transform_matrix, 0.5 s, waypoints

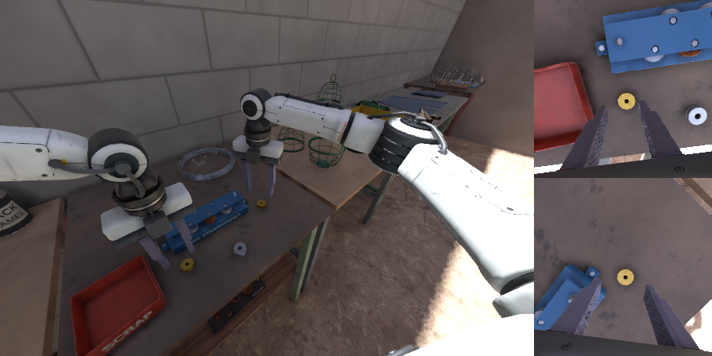R 563 -147 932, 0 0 -100, -62 -79 0, 63. L 422 93 923, 0 0 -100, 35 -94 0, 46. Base. Camera 152 -29 1307, 75 -26 -61, -33 -94 0
right matrix: 0.785 -0.619 0.004 0.563 -0.619 -0.785 0.001 -0.147 0.003 -0.003 -1.000 0.932; gripper: 0.063
left matrix: 0.935 0.354 0.005 0.422 0.354 -0.935 -0.002 0.093 0.004 0.004 -1.000 0.923; gripper: 0.046
base: 0.000 0.000 0.000

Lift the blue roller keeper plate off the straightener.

right matrix: 0.577 -0.817 0.000 0.555 -0.817 -0.577 0.002 -0.046 -0.002 -0.002 -1.000 0.950
left matrix: 0.934 0.356 -0.001 0.410 0.356 -0.934 -0.002 0.122 -0.002 0.001 -1.000 0.952; gripper: 0.043
base: -0.001 0.000 0.000
